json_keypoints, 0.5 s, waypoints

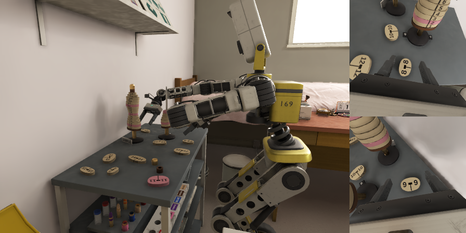R 655 -127 67, 29 64 -71, 91 -41 0, 88. L 357 -9 68, 69 -12 -71, -18 -98 0, 64. Base. Camera 128 1033 391, 27 -93 -23, -96 -28 0
{"right": {"points": [620.2, -204.0, 152.0, 606.4, -104.4, 67.3, 704.3, -148.9, 67.2]}, "left": {"points": [273.8, 5.6, 153.0, 349.6, -50.2, 67.7, 364.4, 32.1, 67.9]}, "base": [0.0, 0.0, 0.000]}

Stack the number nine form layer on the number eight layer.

{"right": {"points": [620.2, -204.0, 152.0, 606.3, -104.3, 67.3, 704.2, -148.8, 67.3]}, "left": {"points": [274.0, 6.4, 102.7, 350.0, -50.1, 18.0, 364.8, 32.1, 17.6]}}
